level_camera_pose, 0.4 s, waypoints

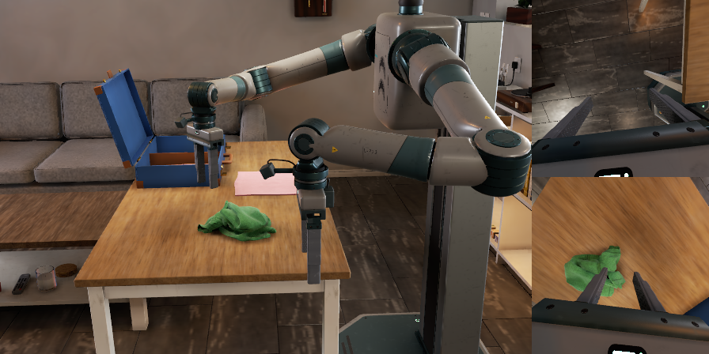R -187 558 1644, 0 100 0, -61 0 79, 58. L 78 546 1084, 0 100 0, -2 0 100, 128. Base. Camera 701, -1 32 95, 100 2 0
R453639661500600500439500579058 L520636521500600500498500600128 B500500500

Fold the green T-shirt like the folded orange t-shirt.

R454662658500600500438500578055
